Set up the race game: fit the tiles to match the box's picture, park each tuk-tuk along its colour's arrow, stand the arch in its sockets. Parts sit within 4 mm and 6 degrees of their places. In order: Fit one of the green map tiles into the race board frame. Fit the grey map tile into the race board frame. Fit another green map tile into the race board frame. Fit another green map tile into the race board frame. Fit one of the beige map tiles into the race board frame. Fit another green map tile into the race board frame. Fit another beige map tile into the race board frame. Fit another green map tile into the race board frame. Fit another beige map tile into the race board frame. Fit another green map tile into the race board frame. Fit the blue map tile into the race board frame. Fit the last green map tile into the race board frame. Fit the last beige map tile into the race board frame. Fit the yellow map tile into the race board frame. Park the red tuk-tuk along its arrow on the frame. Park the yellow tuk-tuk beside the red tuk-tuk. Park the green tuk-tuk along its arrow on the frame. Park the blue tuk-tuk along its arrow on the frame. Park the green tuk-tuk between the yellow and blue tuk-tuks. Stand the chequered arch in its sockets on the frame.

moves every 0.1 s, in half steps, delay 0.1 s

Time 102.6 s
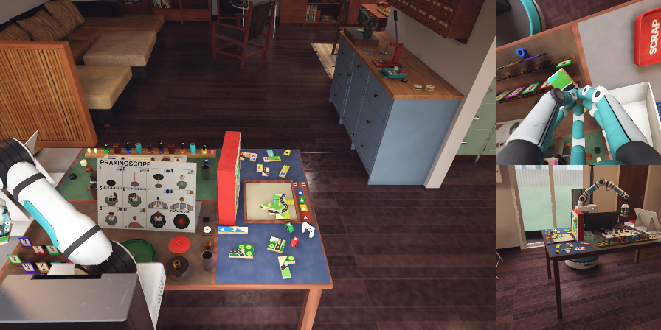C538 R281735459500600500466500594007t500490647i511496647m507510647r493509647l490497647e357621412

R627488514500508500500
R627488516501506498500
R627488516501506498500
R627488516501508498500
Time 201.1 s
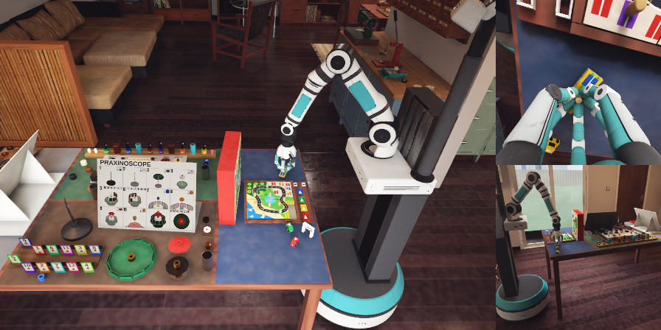C538 R556768597500600500424500565013t500486647i514496647m509512647r491512647l487496647e596614578

Rt500500499i494502499m499499499r503495499l502500499
Rt500503499i496501498m497496498r502498499l504501498
Rt500508496i490503494m493490494r506492495l511503494
R502498501t500513493i484505489m489485489r510487490l517506489
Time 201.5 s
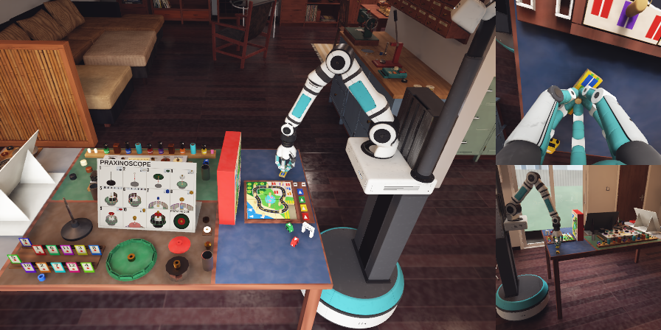C538 R556768597500600500424500565009t500488647i511496648m507510648r493510648l488496648e596614578

R502484501t500515491i481506487m488482486r512484487l520507487
R501468498
R502450484500498500500m488483487
R503442465r511485488l519506487
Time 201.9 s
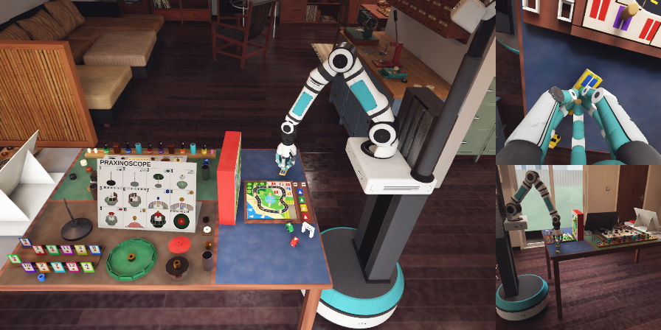C538 R555764596500600500424500565006t500489647i510497647m506509647r493509647l489497647e598612577

R503448435500496500500
R505462408500492500500
R504476388500486500500
R505486382500482500500
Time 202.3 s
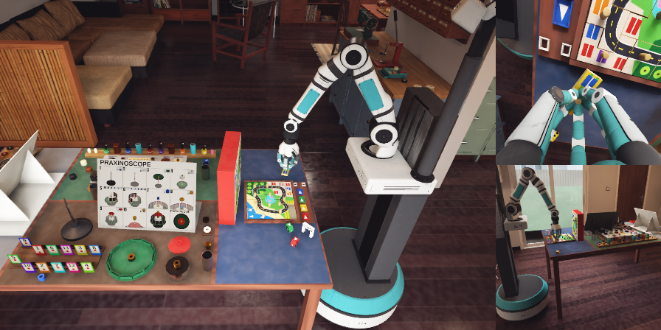C538 R556754581500600500421500562006t500489647i510497647m506509647r493509647l489497647e605605567

R505494380498478499500
R507498381498478499500
R507500381498478499500
R505500380498476499500
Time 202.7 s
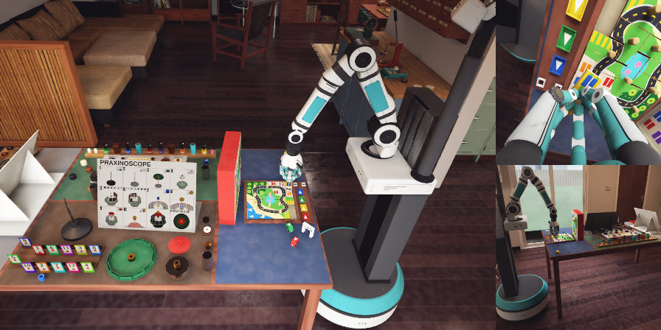C538 R556753555500600501413500549006t500489647i510497647m506509647r493509647l489497647e607603555

R505500380497478501500
R505502382497480501500
R505512393498484499500
R505524410498490499500
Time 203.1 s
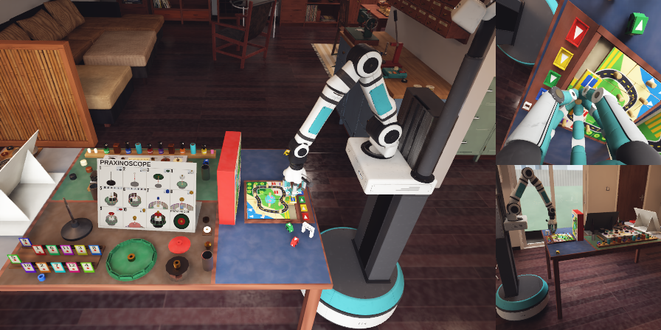C538 R557754530500600501406500535006t500489647i510497647m506509647r493509647l489497647e607603544

R502536443498494499500
R501538475
R501530496
R502516501
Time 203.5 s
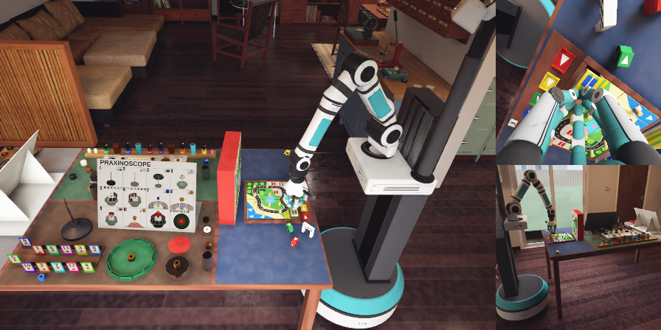C538 R557761519501600501405501531006t500489647i510497647m506509647r493509647l489497647e602608535

R501506503
R501500503499500502500
hold
R502498501
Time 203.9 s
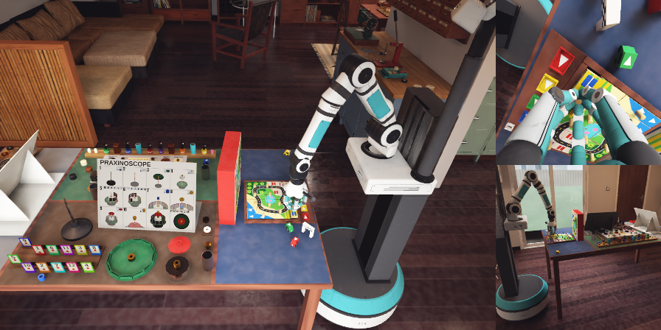C538 R557763519500600500405500531006t500489647i510497647m506509647r493509647l489497647e600609535

hold
R502502501499502502500l519505488
R502504501497504503500
R502508501
R501510503
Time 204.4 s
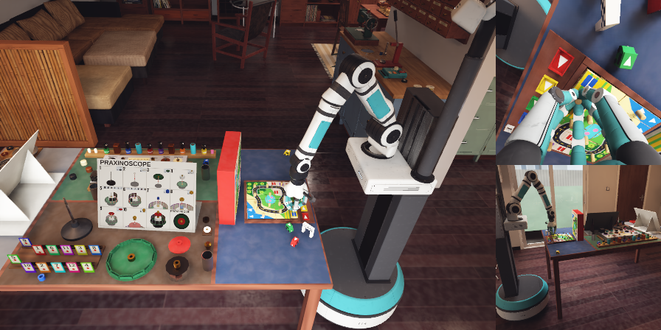C538 R557764519499600499405499533006t500489647i510497647m506509647r493509647l489496647e600609535

R499510502
R500506500
R500504500
R502502501
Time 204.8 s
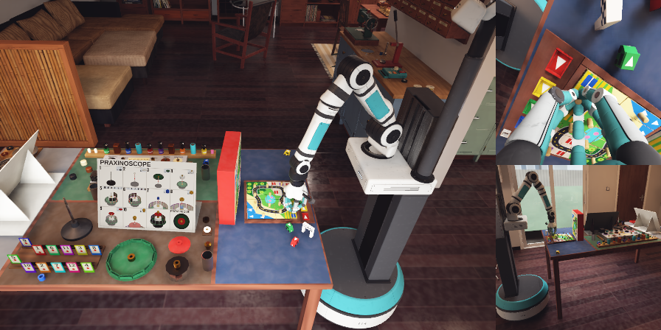C538 R557766519499600499406499533006t500489647i510497647m506509647r493509647l489496647e598611534

hold
R501500503
R501500503
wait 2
Rt500507496i490503494m494491494r505492494l510503494
Rt500499500i499500500m500499500r500499500l501500500
Ri501500500m500501500r500501500l499500500
Rm500501500
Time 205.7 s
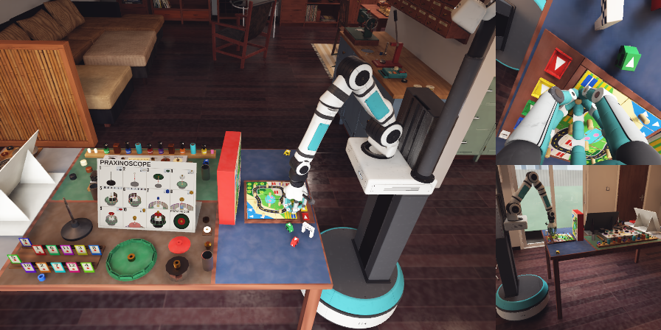C538 R557766519499600499406499533009t500487647i512496648m507509648r492510647l488496648e598611534

Rt500500499i500500499m500501499r500501499l499500499
Rt500499499i501500499m501501499r499501499
Rt500496499i504499499m503503499r498503499l496499499
Rt500496500m503504500r498503500l496498500
Rt500498500i503499500r499502500
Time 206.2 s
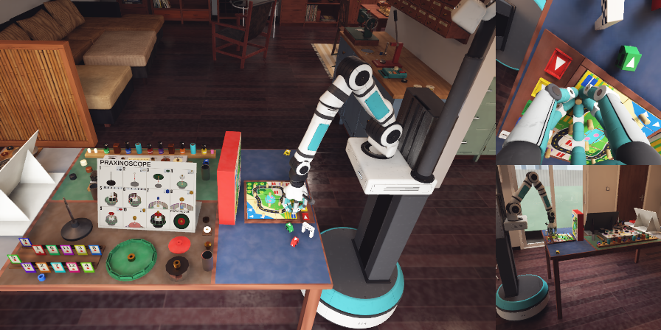C538 R557767519499600499406499533014t500485646i514496646m509512647r491512646l486495646e598611534

Rm501501500l499500500
R502490501
R502474501
R500458494500506500500t500496500i503499500m502503500r497503500l496499500
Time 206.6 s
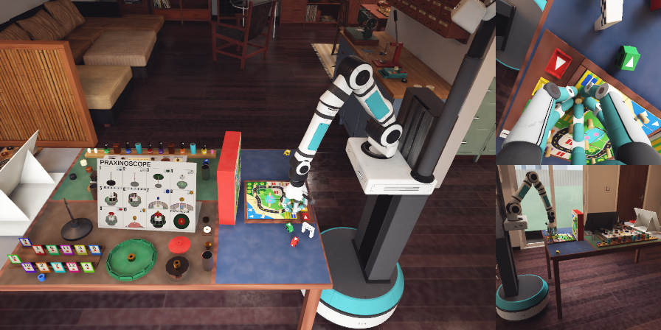C538 R557765519499600499406499533018t500483647i516495647m510514647r491513646l484495646e598611534

R501450481500516500500t500493500i507498500m504506500r495506500l493498500
R499456463500536500500t500490500i509497500m506508500r494508500l491497500
R498470448501560498500t500492500i509497500m505507500r495507500l492497500
R498482437501576498500
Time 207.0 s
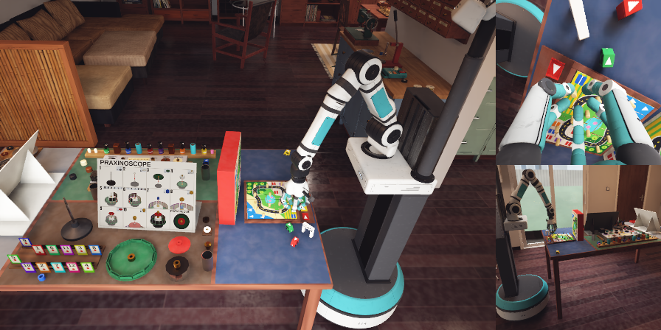C538 R556756513499600499414499550033t500475646i523493646m514519646r486519646l477493646e605606535

R499490435498582499500i503499500
R499496435498584499500
R497498435498586499500
R498498433498586499500
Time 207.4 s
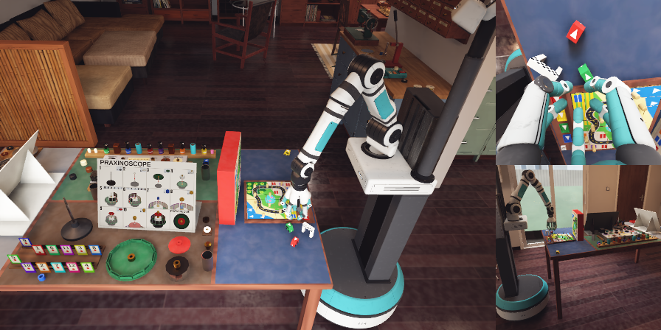C538 R556755499500600500457500590040t500472646i527492646m517523647r484522646l473491646e606607529

R499498435498584499500
R499500435500584500500
R499502435500584500500
R499508442500576500500
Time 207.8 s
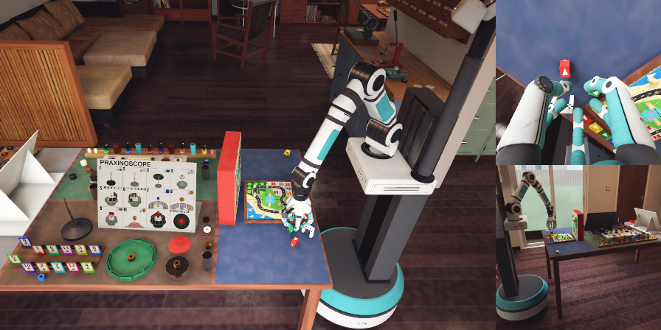C538 R555755485500600500518500598040t500472646i527492646m517523647r483523646l473491646e605611522

R498518454498562499500
R501522470498542499500
R501518487500520500500
R503510499499506502500
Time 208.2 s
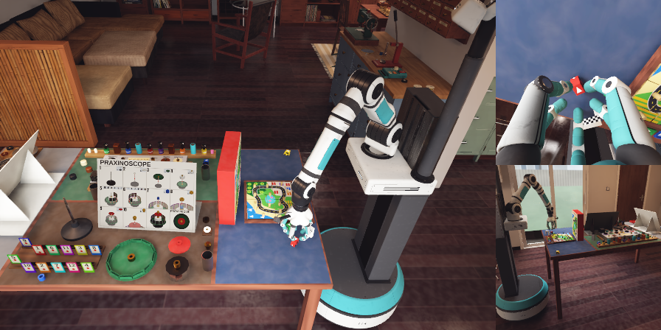C538 R554759476501600500554499584040t500472646i527492646m517523647r483523646l473491646e603615515

hold
hold
hold
hold
R501510503
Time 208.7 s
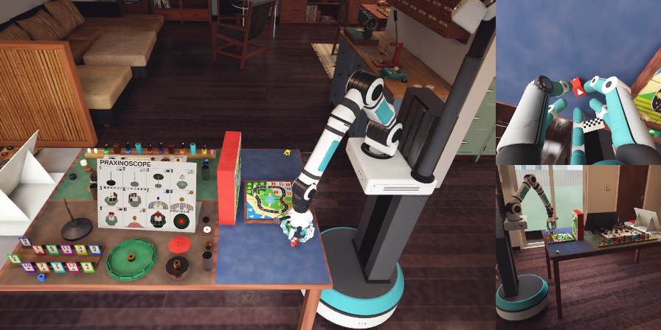C538 R554760476500600500555500584040t500472646i527492646m517523647r483523646l473491646e602616515

R501522503
R499532502
R500534500t500502500i499500500m499499500l501500500
R502528501t500505500i496501500m497496500r502497500l504501500
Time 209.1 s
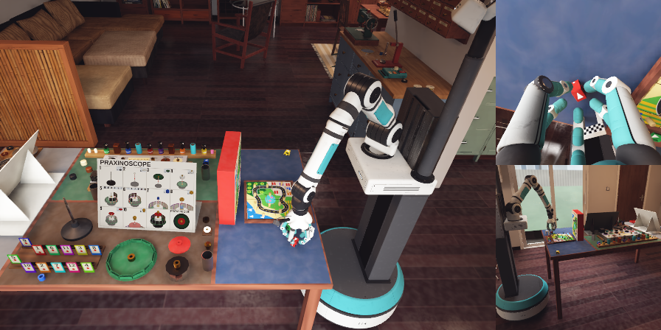C538 R554764476500600500555500584040t500472646i527492646m517523647r483523646l473491646e600619513

R503516503
R503506503t500505500i495501500m497496500r502497500l504502500
R501502503t500505500i495501500m497496500r503497500l504502500
Rt500505500i495501500m497496500r502497500l504501500
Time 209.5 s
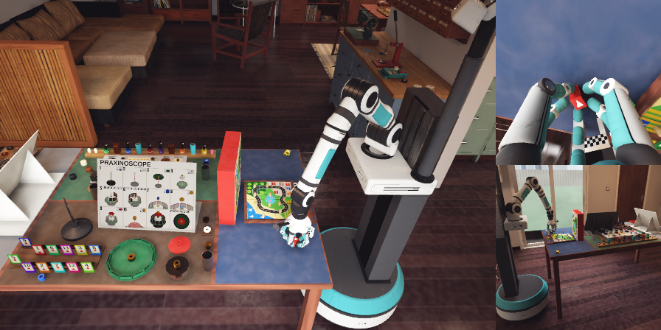C538 R554769476500600500555500584032t500477646i523492647m514519647r485520646l477492646e598621511

Rt500499500i495502500m497496500r500501500l504501500
Rt500499500i495502500m499500500l504501500
Ri495502500l504501500
Ri495502500l505502500
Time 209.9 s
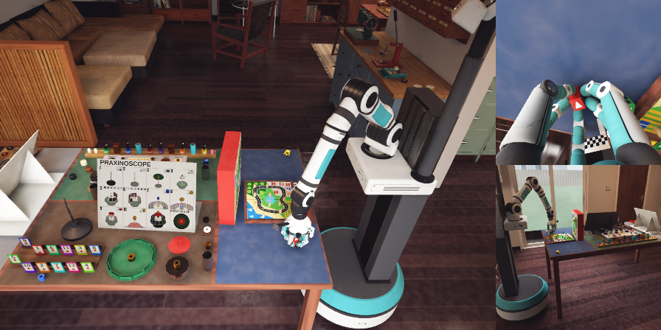C538 R554769476500600500555500584028t500478647i518494647m512516647r486520647l481494647e598621511

Rt500503499i497501498m497496498r501497499l503501498
Rt500507497i490503494m493490495r505492496l509503495
Rt500512494i484504490m489485491r509486492l516505490
R502496501t500512494i483505489m489486490r511485491l518506489
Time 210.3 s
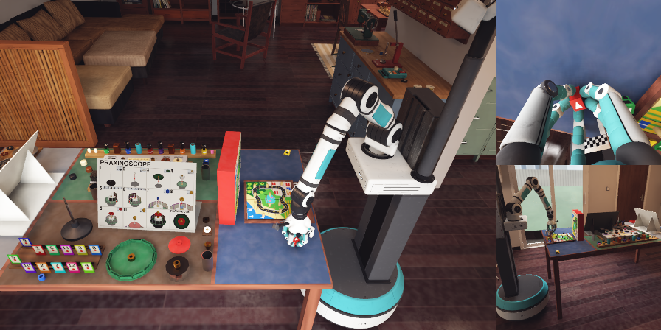C538 R554769476500600500555500584025t500480646i515496646m511514646r486519646l482494647e598621511

R502482501i484503490m490490492l519506488
R503468503t500509495i486502492m491493493r508486492
R504454506500496500500i486501492l519506489
R505448510500490500500m490493494l518506489
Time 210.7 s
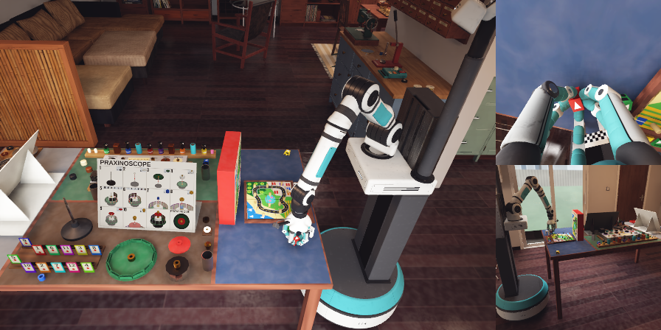C538 R554766476500600500555500584020t500483645i513498645m509510645r488518645l482494647e600619512

R506452513500464500500
R510462519503436499500
R512468524504414500500i486500492m489494493r508485491l519507488
R515472527504402500500
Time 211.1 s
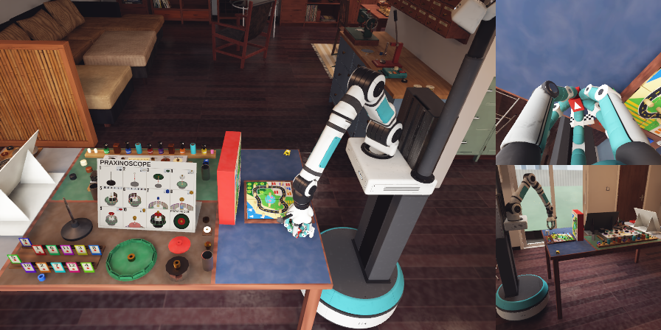C538 R555757478500600501532500595020t500483645i513497645m509510645r488518645l482494647e604613517

R516478532504396500500
R515482534505396498500
R517486534505396498500i486499492m489495494r508485491
R519490535504396495500
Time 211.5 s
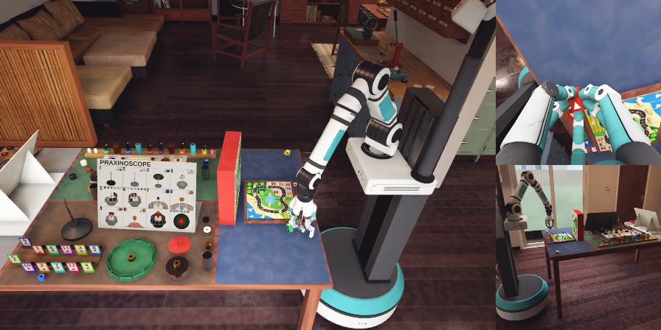C538 R558752484499600504460496591019t500483645i513497645m509510644r487518645l482494647e608609521

R519492535506394496500
R516494536507394494500i487498493m489496494
R518496537507396494500
R518498537505396493500
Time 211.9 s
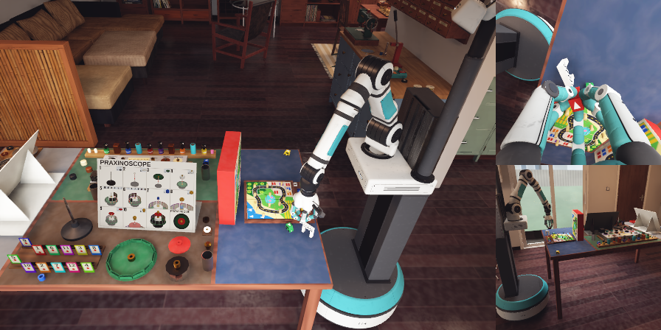C538 R562751491498600506407496537019t500483645i513497645m509510644r487518645l482494647e611606524

R518500537505396491500
R518500537507396492500i487497494m489497495r508484491l520507487
R518500537507396492500
R519502535506396490500
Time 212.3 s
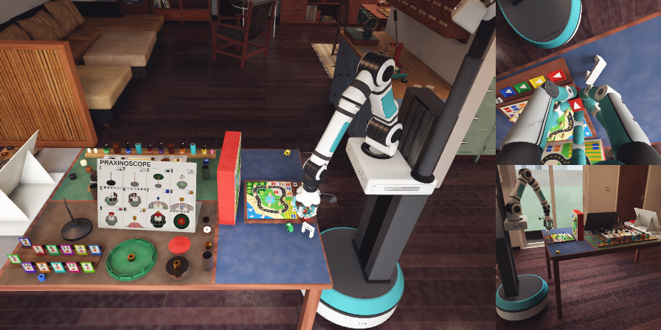C538 R565751499498600509407502463019t500483645i513497645m509510644r487518645l482494647e613604527

R519506535506396490500
R517508534506396490500i488496494m489498496l520508487
R517512534507396488500
R516518532507400488500
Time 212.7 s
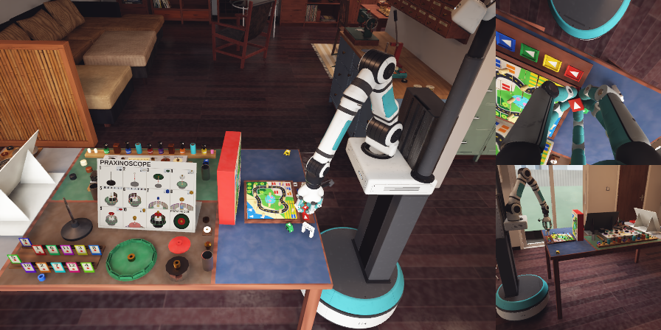C538 R569752506497599512459509409020t500483645i513497645m509510645r487518645l482494647e614603529

R512526524505420491500
R510530519505442493500
R506536511503468497500i488495494m489499496r508484490l521509486
R502538505
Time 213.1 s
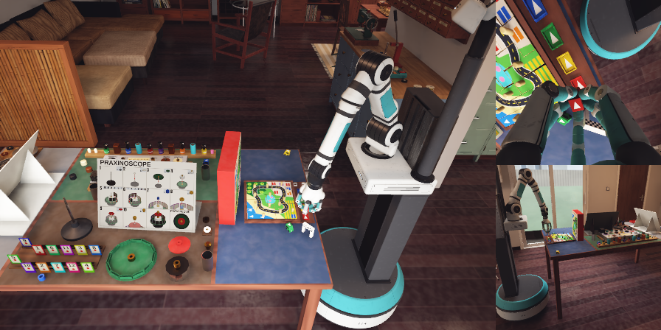C538 R571758511497599514518514403019t500483645i513497645m508510645r487518645l482494647e611604528

R502528501
R502516501
hold
R501500503
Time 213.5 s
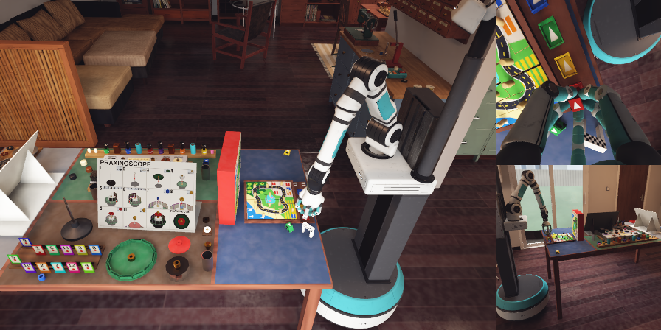C538 R572764512497599515523515404019t500483645i513497645m508511645r487518645l482494647e607608525

hold
Rt499509495i489495495m489500496r507484491l521509485
R501498503498498499500
R503498503494490500500
R505502504492484499500
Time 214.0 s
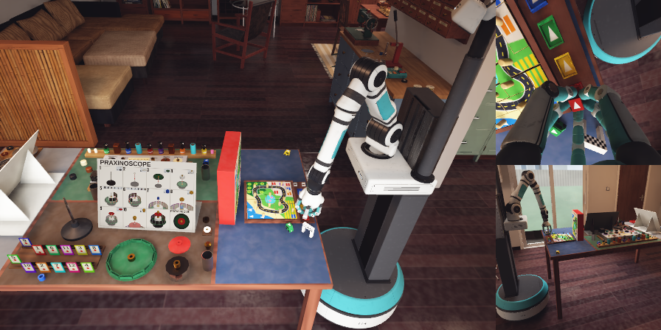C538 R571764512497599514523515404020t500483645i513497645m508511645r487518645l482494647e607608525

R504508501494488500500
R502516501
R502512501
hold
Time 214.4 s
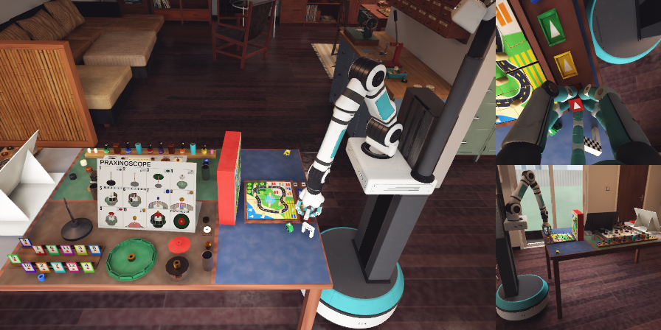C538 R572766512496599510531511405020t500483645i513497645m508511645r487517645l482494646e605609525

R501500503
R501502503t499509495m490499496
hold
R502500501
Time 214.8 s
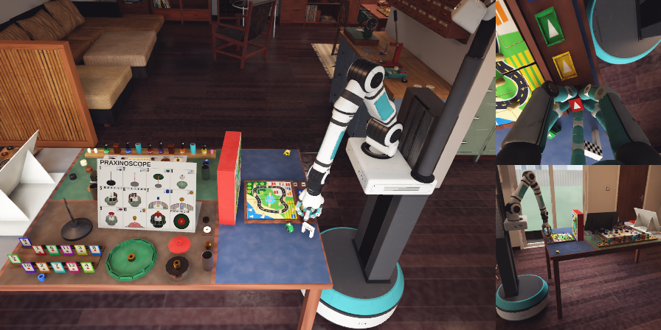C538 R572767512496599510530511405020t500483645i513497645m508511645r487517645l482494646e604610525

hold
Rt499509495i490495495m491500497
Rt499507496i493496497m495499498r505488494l517507490
Rt500502499i497499499m498500499r502496498l506503497
Rt500499500i500499500m500501500r499500500l499500500
hold
Ri501499500m500501500r499500500
Rt500499500i501499500m500501500r500501500l500500499
Rt500497500i503499500m502503500r498502500l498499500
Rt500495500i505498500m503504500r497504500l496499500
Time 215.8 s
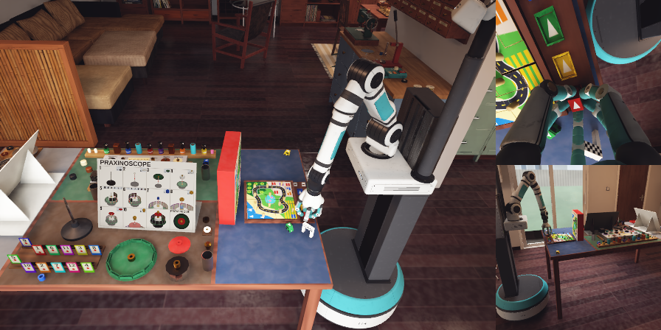C538 R572767512496599510530511405023t500480645i515496646m510512645r486519645l480493647e604610525

Ri503499500m502503500r498503500l496499500
Ri504498500m502504500
R501496503t500499501i506498501m503505501r500501501
R501482503t500499501i506498501
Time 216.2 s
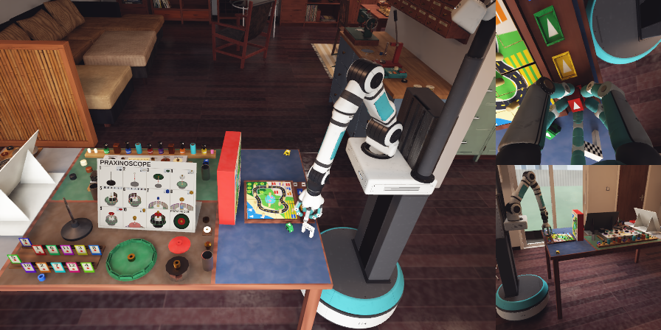C538 R572768512496599510530511405032t500476645i519495645m512516645r483522645l476491647e604610525

R500464504t500499501i504498501m502503502r501500501
R501448520m501502501r501499500l500501500
R499442542t500497500i503499500m502503501r500500501l498500500
R494454577498504499500t500497500i503499500m502503500r499500500
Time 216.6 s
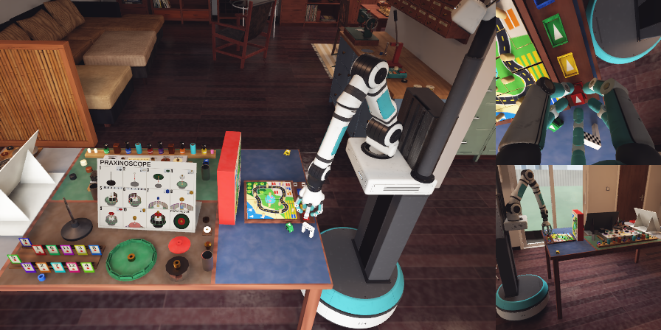C538 R572761513496599510530511405036t500475646i524492647m515520646r484523647l475492647e609605529

R493474609498506499500
R492490621498508499500
R491496619498510499500l499500500
R492500617498512499500
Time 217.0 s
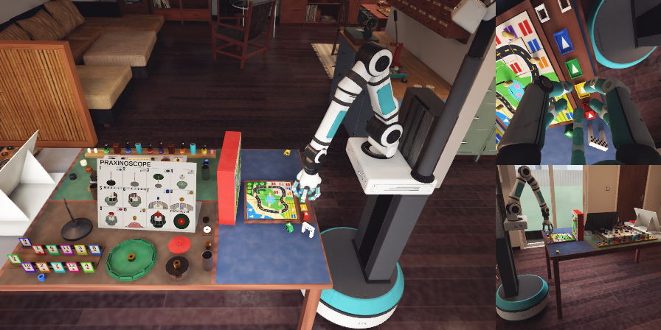C538 R570755533497600508527509404041t500472646i527491647m517523646r483523647l474491647e614600542

R492500617497512501500
R492498617497512501500
R491498619500510500500
R490500620500510500500
